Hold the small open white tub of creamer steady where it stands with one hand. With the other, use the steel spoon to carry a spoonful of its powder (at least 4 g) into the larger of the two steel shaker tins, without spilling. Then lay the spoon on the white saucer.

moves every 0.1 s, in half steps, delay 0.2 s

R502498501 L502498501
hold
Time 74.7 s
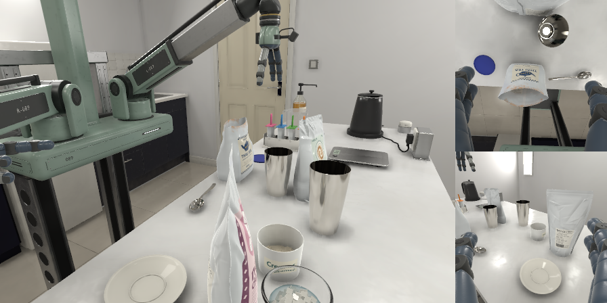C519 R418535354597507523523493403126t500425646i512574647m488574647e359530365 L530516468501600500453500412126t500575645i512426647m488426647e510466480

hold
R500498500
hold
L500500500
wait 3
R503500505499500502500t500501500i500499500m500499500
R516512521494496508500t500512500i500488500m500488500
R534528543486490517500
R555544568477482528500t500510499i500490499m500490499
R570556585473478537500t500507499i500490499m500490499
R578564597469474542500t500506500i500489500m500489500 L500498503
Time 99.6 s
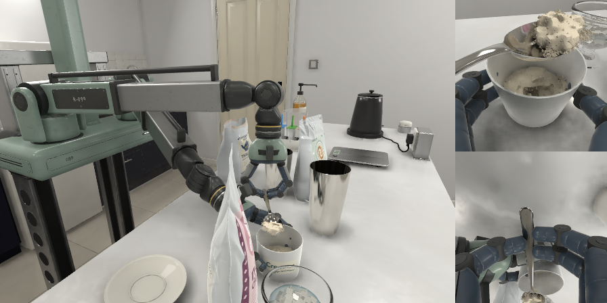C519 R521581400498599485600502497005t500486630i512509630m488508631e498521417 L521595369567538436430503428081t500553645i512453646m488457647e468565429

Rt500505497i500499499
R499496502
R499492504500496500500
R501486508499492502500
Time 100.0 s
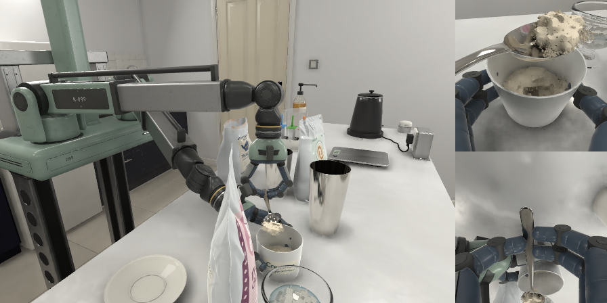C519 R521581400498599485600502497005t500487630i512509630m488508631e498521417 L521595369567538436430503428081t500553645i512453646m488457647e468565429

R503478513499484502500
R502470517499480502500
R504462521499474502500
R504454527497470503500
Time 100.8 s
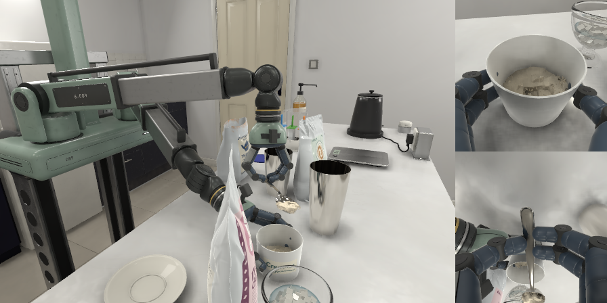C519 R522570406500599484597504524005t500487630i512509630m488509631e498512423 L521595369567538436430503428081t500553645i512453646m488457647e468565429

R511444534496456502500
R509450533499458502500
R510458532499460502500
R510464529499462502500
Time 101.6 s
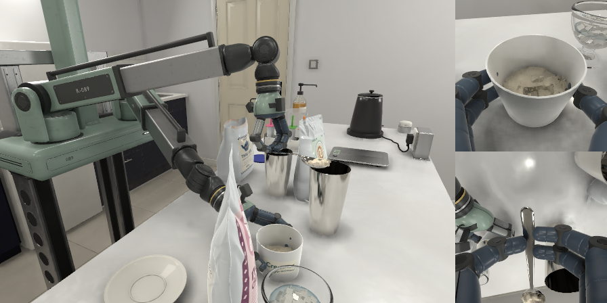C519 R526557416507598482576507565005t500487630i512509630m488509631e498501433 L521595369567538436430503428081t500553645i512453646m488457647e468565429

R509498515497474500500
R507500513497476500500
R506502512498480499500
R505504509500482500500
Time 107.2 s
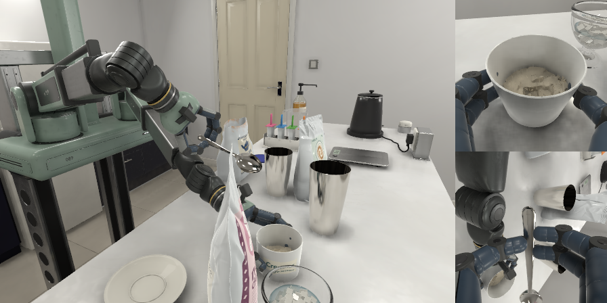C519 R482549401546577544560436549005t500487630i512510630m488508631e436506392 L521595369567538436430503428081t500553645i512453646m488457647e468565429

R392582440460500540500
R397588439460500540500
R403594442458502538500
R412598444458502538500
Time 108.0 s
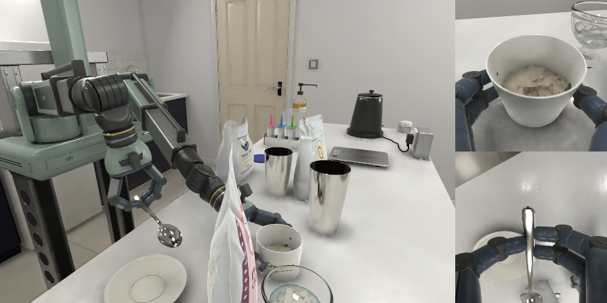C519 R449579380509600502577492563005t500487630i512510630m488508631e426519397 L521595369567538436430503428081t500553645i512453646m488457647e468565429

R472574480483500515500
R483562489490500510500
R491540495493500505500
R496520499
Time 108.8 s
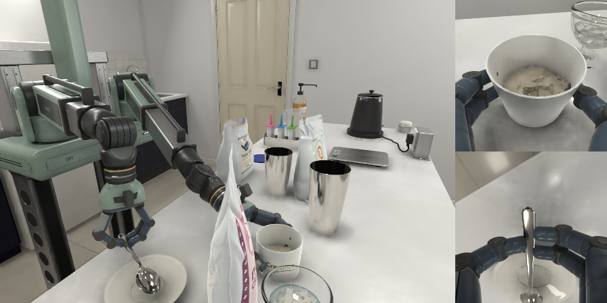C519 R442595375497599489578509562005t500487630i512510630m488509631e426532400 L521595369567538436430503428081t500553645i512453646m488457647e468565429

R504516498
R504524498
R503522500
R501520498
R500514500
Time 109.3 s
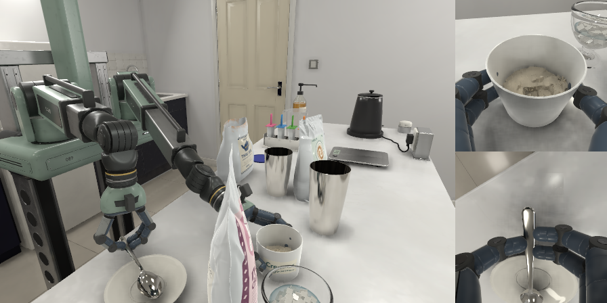C519 R443598375497599489578509562005t500487630i512510630m488509631e426535399 L521595369567538436430503428081t500553645i512453646m488457647e468565429

R500508500
hold
hold
Rt500503498i500498500 Lt500490500i500507500m500507499
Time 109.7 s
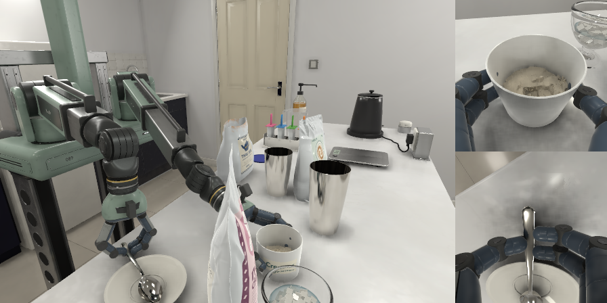C519 R443600375498599489578509563005t500487630i512510630m488508630e426537399 L521595369567538436430503428081t500553645i512453646m488457647e468565429

Rt500501499i500499500m500499500 Lt500497500i500502500m500502500
Rt500499500i500501500m500501500 Lt500501500i500499500m500499500
Rt500497500i500504500m500503500 Lt500503500i500497500m500497500
Rt500494500i500506500m500506500 Lt500505500i500495500m500495500
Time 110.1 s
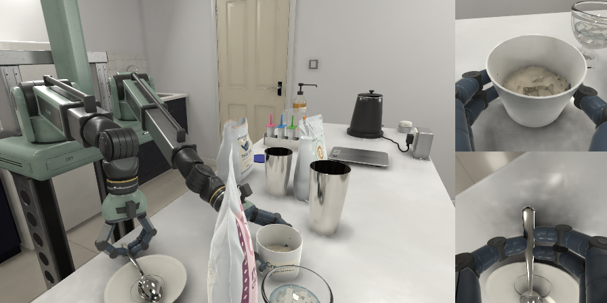C519 R443600375498599489578509562006t500487630i512510631m488509631e426537399 L521595369567538436430503428083t500555645i512453646m488456647e468565429

Rt500486500i500513500m500515500 Lt500514500i500484500m500480500
Rt500490500 Lt500510500m500482500
Ri500508500 Lt500505500i500491500
hold
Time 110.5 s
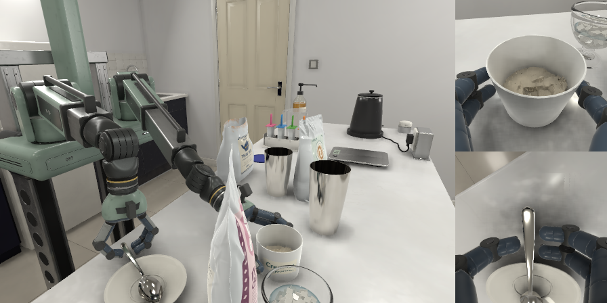C519 R443600375498599489578509562028t500475630i512521631m488521631e426537399 L521595369567538436430503428110t500566645i512439647m488440647e468565429

Lt500498500m500499500
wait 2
R502496501 L499496502
R500484503 L495484506
R500466503 L487466513
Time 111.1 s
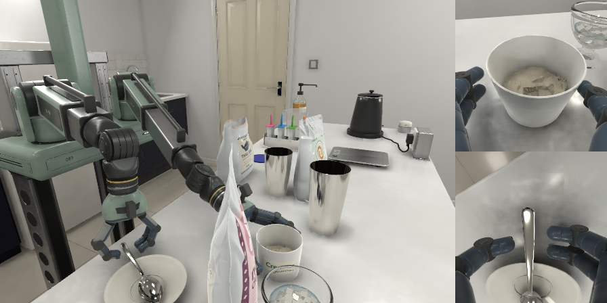C519 R443600375498599489578509562033t500474630i512524631m488524631e426537399 L521595369567538436430503428111t500565645i512437647m488436647e468565429

R495444506 L480444522
R492428509 L472428528
R487416513 L469416532
R486414517 L468412530
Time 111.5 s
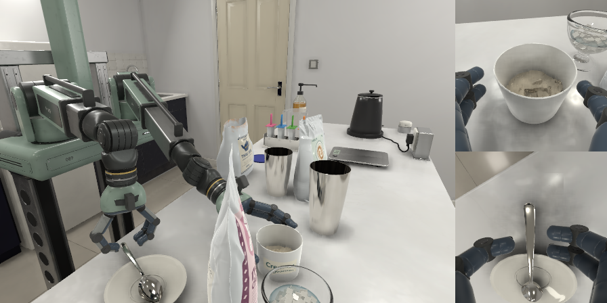C519 R442593375498599489578509563033t500474630i512524631m488524631e426531400 L518587372567538436430503428111t500565645i512437647m488436647e465558432

R484420520 L473416527
R482428522 L475424524
R482440519 L481436520
R485450516 L483444517
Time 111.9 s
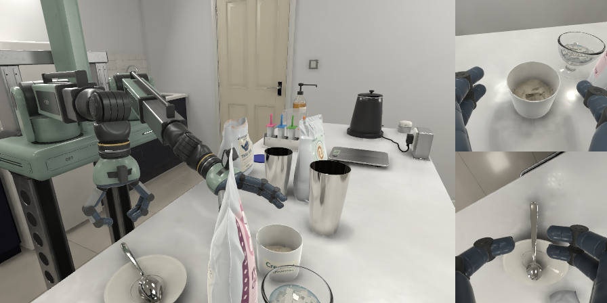C519 R439579378498599489578509562033t500474630i512524631m488524631e423520403 L513574377567538436430503428111t500565645i512437647m488436647e460546437

R491468511 L488464511
hold
hold
hold
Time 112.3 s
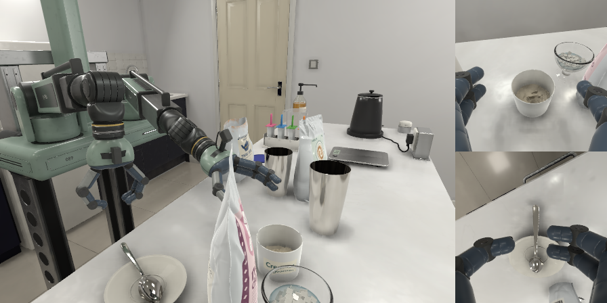C519 R437573380498599489578509562033t500474630i512524631m488524631e421515405 L511567379567538436430503428111t500565645i512437647m488436647e458540439

hold
hold
hold
hold
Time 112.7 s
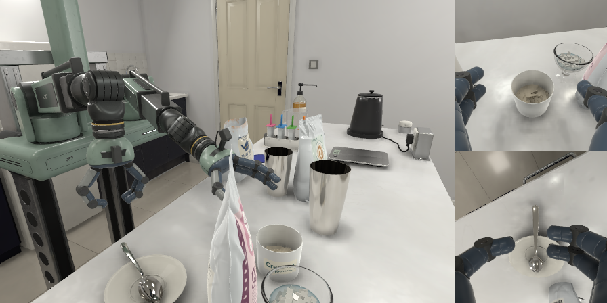C519 R437573380498599489578509562033t500474630i512524631m488524631e421515405 L511567379567538436430503428111t500565645i512437647m488436647e458540439

hold
hold
hold
hold
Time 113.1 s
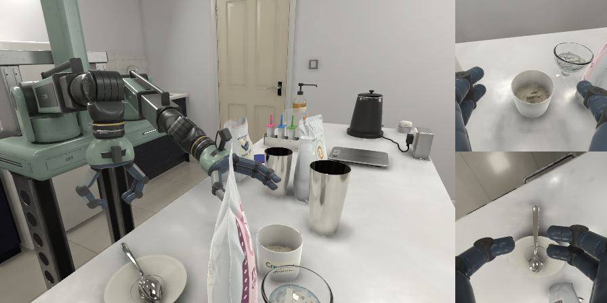C519 R437573380498599489578509562033t500474630i512524631m488524631e421515405 L511567379567538436430503428111t500565645i512437647m488436647e458540439

hold
hold
L502498501
done
